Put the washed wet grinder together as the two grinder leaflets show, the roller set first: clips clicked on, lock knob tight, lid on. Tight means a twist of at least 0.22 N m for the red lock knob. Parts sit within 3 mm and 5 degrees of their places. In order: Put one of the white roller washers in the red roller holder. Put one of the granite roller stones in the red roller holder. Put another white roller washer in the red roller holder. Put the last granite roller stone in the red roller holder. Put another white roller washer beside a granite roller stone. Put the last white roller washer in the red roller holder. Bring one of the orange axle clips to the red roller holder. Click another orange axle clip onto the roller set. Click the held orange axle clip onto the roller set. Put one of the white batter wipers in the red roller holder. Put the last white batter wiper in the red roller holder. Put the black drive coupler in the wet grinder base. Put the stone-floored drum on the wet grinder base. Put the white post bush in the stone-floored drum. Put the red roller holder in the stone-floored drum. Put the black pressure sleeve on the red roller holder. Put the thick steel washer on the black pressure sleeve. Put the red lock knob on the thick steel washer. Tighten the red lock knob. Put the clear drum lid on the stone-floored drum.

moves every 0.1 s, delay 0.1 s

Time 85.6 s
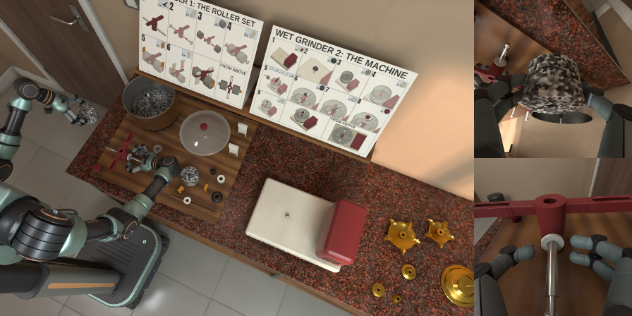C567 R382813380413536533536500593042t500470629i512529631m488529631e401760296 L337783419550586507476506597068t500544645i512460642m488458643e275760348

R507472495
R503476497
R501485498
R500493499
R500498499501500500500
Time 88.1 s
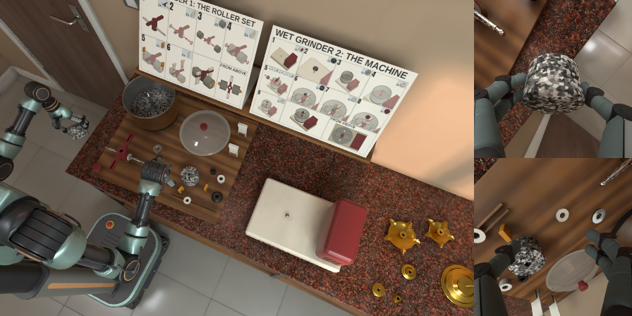C567 R429796357499594535442471576089t500446645i512553646m488553646e407759262 L322802408524595478404519479068t500544645i512460642m488458643e275760349

R526502495501488478500 L506505490482478496500
R522504498500490482500 L507505490482478494500
R518504499500492486500 L510504490482478492500
R512502499501495490500 L512503490483479491500
R506500498501498494500 L514503490483479490500
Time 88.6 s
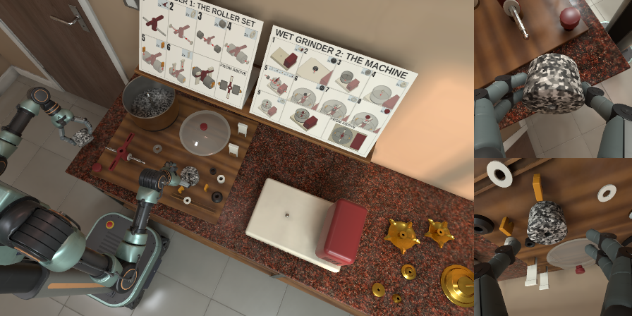C567 R444798355526588539421496561089t500446645i512553646m488553646e406758257 L326806402546580461425512435068t500544645i512460642m488458643e270759351

L515503491484479489500
R500499499500500500500 L516503493487481488500
L515502494489485488500
L512501495492489491500
L509500496495492494500
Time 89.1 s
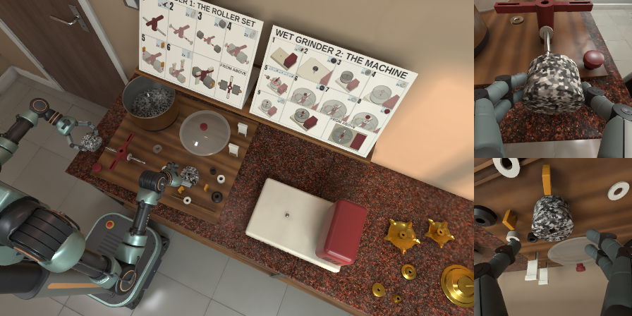C567 R445798355530587540419500559089t500446645i512553646m488553646e405758256 L335809398574556464455502411068t500544645i512460642m488458643e265760346

L505499497498495496500
R499499499
hold
hold
R501507501
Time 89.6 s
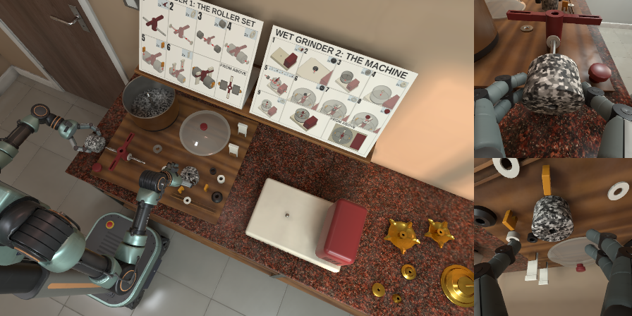C567 R445798355530587540420500559089t500446645i512553646m488553646e405758256 L338809397580550468463500407068t500544645i512460642m488458643e265760344

R503516503
R504519504
R504519504
R504520505
R504519504
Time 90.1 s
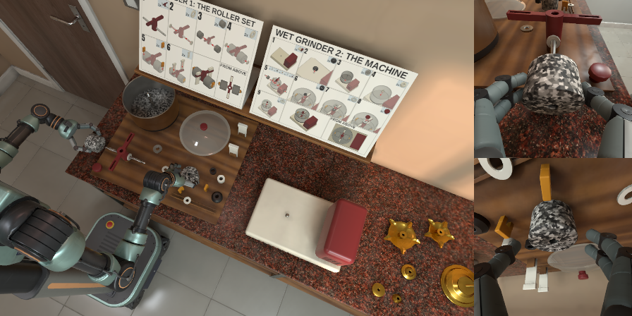C567 R447806357529587540420500559089t500446645i512553646m488553646e403759259 L338809398580550468463500407068t500544645i512460642m488458643e265760344

R502516502
R501512501
R500506500
hold
hold
